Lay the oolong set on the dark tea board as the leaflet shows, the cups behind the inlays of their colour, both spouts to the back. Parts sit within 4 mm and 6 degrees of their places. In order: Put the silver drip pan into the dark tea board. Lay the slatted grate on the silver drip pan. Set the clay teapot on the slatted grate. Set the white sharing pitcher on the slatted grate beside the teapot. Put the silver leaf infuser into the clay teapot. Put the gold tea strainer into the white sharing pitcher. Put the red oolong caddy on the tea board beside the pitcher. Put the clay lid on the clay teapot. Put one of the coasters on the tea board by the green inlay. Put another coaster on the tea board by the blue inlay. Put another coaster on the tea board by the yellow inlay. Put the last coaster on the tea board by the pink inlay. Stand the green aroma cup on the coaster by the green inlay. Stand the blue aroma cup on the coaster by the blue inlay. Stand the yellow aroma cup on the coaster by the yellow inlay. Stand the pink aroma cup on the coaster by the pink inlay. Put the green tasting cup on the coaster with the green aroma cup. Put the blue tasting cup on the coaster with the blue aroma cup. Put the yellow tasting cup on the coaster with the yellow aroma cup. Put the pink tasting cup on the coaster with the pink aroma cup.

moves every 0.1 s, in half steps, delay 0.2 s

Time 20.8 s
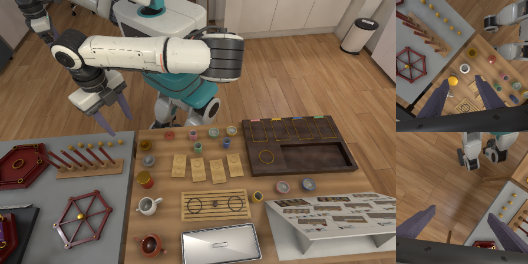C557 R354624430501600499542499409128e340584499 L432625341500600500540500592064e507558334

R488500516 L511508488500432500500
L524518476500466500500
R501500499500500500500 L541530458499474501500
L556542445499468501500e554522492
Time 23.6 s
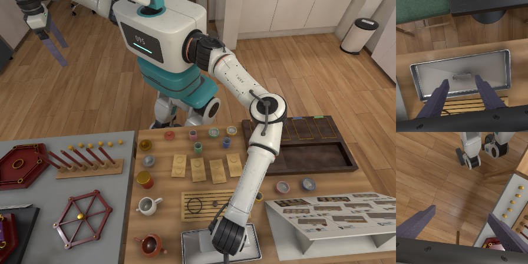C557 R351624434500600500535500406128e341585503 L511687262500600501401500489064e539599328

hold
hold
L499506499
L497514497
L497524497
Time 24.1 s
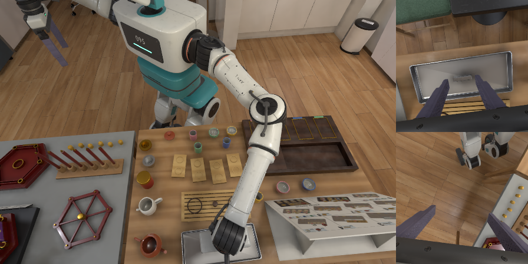C557 R351624434500600500535500406128e341585503 L511688262500600500401500488064e539599328

L499530499500502500460
L501526499500500500460
L500516500500500500460
hold
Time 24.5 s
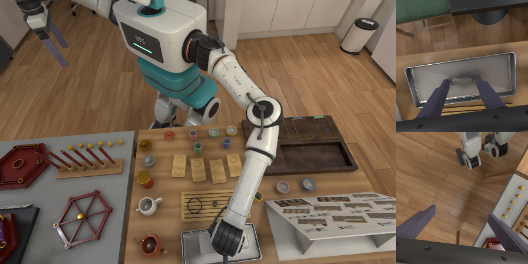C557 R351624434500600500535500406128e341585503 L510693262500600500401500489064e537601327

L500500500500500500460
L500500500500500500490
L500500500500500500490
L500500500500500500490
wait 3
L500484500
L497466505
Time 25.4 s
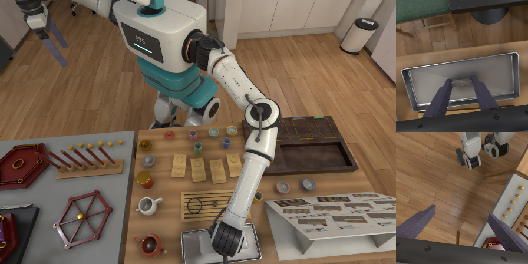C557 R351624434500600500535500406128e341585503 L510694262500600500401500489049e537602327

L486446526
L479434548
L475428562
L478428571501502501500
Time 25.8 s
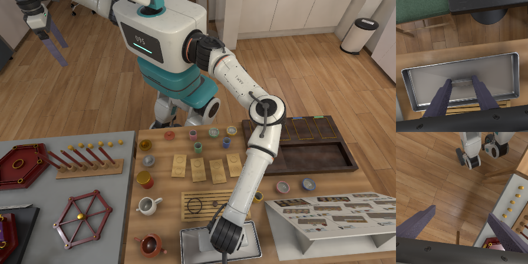C557 R351624434500600500535500406128e341585503 L509688264500600500401500489049e541599329

L493428576
L511428576
L534436574
L554446570504502499500
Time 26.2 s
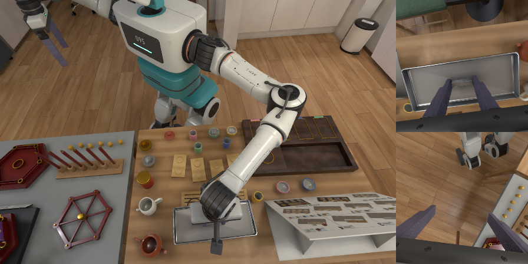C557 R351624434500600500535500406128e341585503 L505670281500600499401500490049e556599340

L573466564
L584486561503502500500e549554566
L592502558e544558573
L592512555e541540579
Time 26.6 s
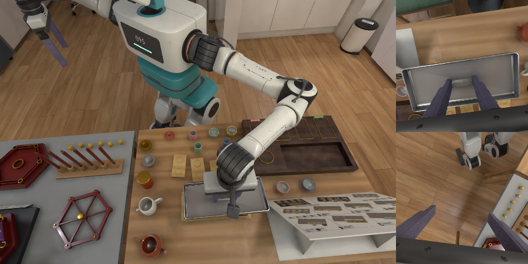C557 R351624434500600500535500406128e341586503 L519660296500600499400500491049e568609354

L592516552501502499500e537516580
L595518549e535498584
L596516548501502499500e532480587
L596516548e526470586
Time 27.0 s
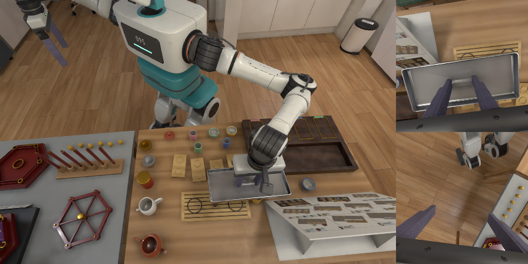C557 R351624434500600500535500406128e341585503 L539663308500600499400500492049e577614373

L595514546e519462582
L594514545500502500500
L595514544
L595514544
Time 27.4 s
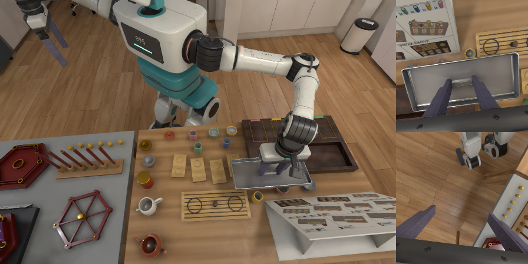C557 R351624434500600500535500406128e341586503 L560666318500600500400500493049e582608392

L595516544e498508552
L594516545501502499500e497506545
L594516545e496504538
L595514544e497502530
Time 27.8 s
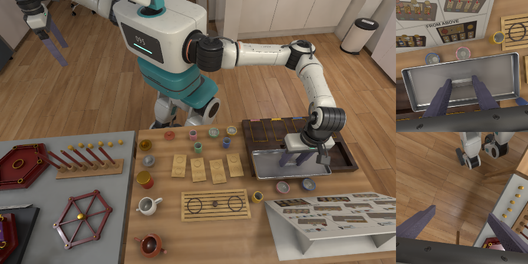C557 R351624434500600500535500406128e341585503 L582670328499600500400499494049e582609404

L594516542e496502528
L591518542500502497500e498500518
L576524534e498504510
L558530526
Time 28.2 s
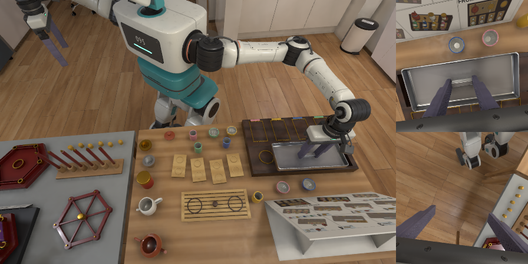C557 R351624434500600500535500406128e341585503 L603674338499600500400499495049e581609410

L533528516
L514522506
L504512502
hold
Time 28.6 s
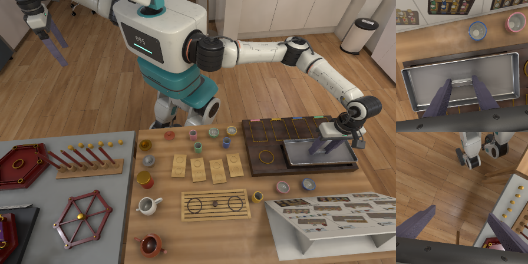C557 R351624434500600500535500406128e341585503 L614680343500600500400500496049e581611410

hold
hold
L497504500504500499500
L499510501509500498500
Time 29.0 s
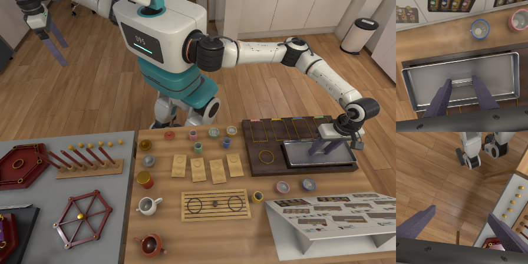C557 R351624434500600500535500406128e341585503 L614681343500600500400500496049e581611410

L499510499
L497506497
L496506496
L496506496
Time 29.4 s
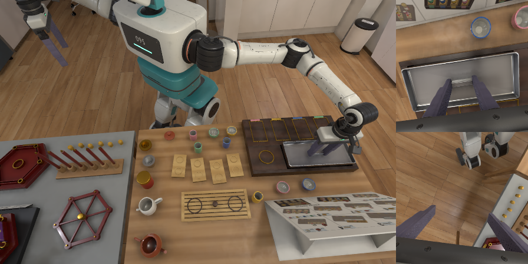C557 R351624434500600500535500406128e341585503 L614683343501600504400502496049e581611408

L497510500496500501500
L500516503490500504500
L501528501
L501536501499500501511e497520500
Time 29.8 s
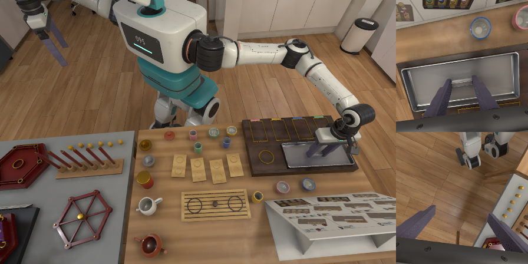C557 R351624434500600500535500406128e341585503 L614686342500600500400500496049e581613410

L500524500e497516500
hold
hold
L500500500
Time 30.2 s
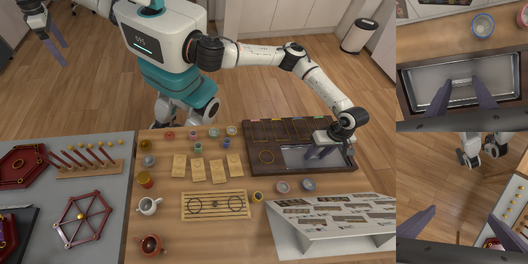C557 R351624434500600500535500406128e341585503 L614691343500600500400500496049e580616410

hold
hold
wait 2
L500484500
L499466499
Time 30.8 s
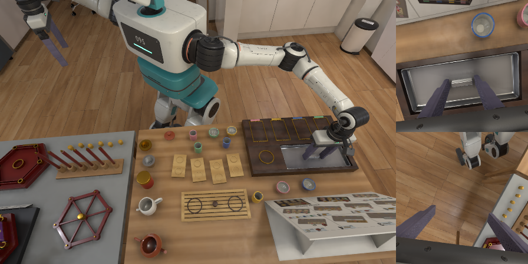C557 R351624434500600500535500406128e341585503 L614691343500600500400500496060e580616410

L489448497
L475440490500500500472
L449450479e501486501
L423466464e502494493
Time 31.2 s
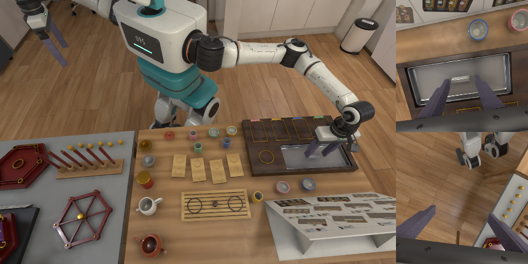C557 R351624434500600500535500406128e341585503 L611681341500600499400500496060e581611411

L409482458e502500485
L403496458e503504476
L403502458e503506468
L403504458e504504462
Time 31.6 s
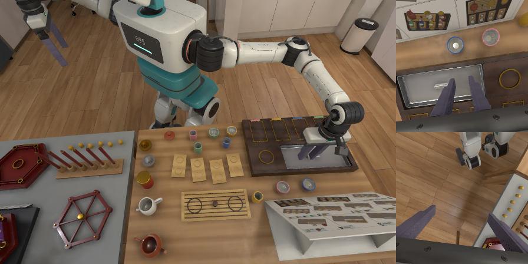C557 R351624434500600500535500406128e341585503 L592676333501600500400501496032e581611408

L403504458e503502455
L402502456e502500448
L403504458e499502442
L405504456e497500436
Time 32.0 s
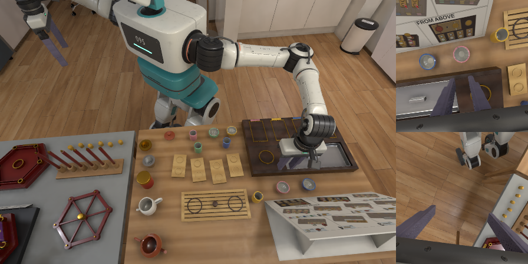C557 R351624434500600500535500406128e341585503 L570677323500600500400500496032e582611397

L405502456e491500427
L403502458e487494423
L403504458e482494420
L403504458
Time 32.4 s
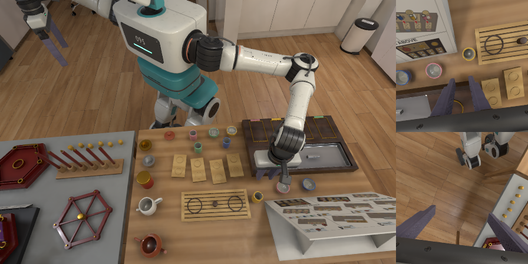C557 R351624434500600500535500406128e341585503 L548678314500600500400500496032e580610382

L405502456
L403504458
L403508458
L409514458
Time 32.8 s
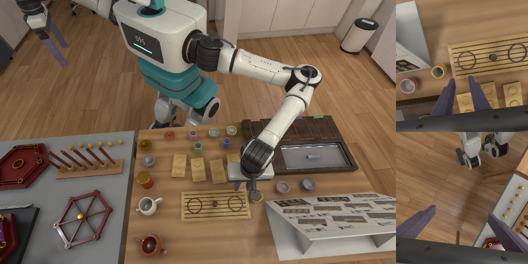C557 R351624434500600500535500406128e341585503 L526678304500600500400500496032e573607362

L425526467
L443532476
L467528484
L486522494
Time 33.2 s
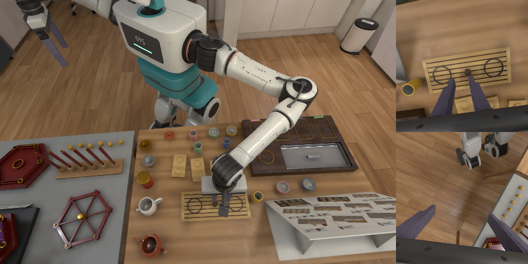C557 R351624434500600500535500406128e341585503 L509684297500600500400500496032e563604347

L497512497
hold
L500500500500500500500
hold
